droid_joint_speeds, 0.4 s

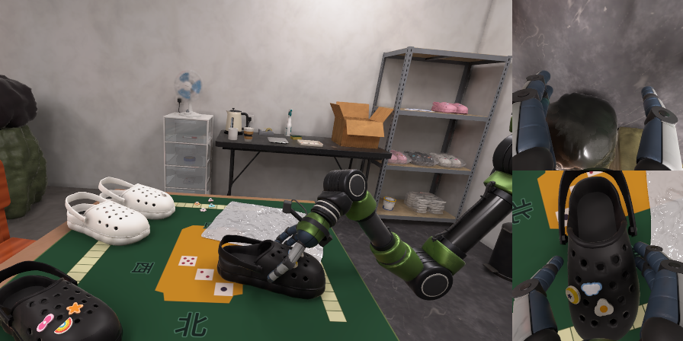R joints -2 26 113 30 -94 107, 677 -169 808, 57 -13 -81, -23 -97 0, 103, tips 0 -60 146, 12 59 147, -12 60 147. L joints 0 26 45 0 -99 0, 564 221 372, 20 0 -98, -98 0 -20, 126, tips 0 75 145, 12 -74 147, -12 -74 147. Torso joints 336. Camera 777 384 1192, -6 -95 -29, -100 3 8

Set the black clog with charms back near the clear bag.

[0.03, 0.01, -0.01, 0.05, -0.03, -0.04, 0.24, 0.000, 0.014, 0.000, 0.000, -0.011, 0.000, 0.000, 0.003, 0.001, 0.00, 0.00, 0.00, 0.00, 0.00, 0.00, 0.00, 0.000, 0.000, 0.000, 0.000, 0.000, 0.000, 0.000, 0.000, 0.000, 0.000]
